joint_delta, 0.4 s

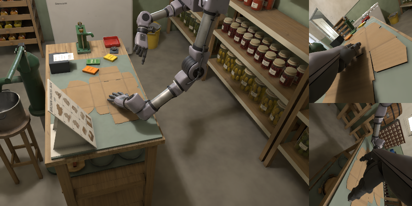R joints -35 23 115 -122 58 79, 232 -164 926, 34 -1 -94, 3 100 0, 71, tips 15 -12 123, 26 105 125, 5 44 74, -11 40 66, -27 38 59. L joints 4 6 51 -113 60 67, 386 107 777, 6 -21 -98, -26 94 -22, 31, tips 55 -104 74, 30 -144 95, 5 -155 100, -20 -145 97, -44 -120 88. Torso joints 620. Base. Camera 588 1114 1726, -26 -71 -66, -95 30 6

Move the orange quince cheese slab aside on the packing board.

R497501502500499500501t500500500i500499500m500500500r500500500l500500500 L433502571483497515485t501500500i500501501m500509510r500501501l500498498 B500500500
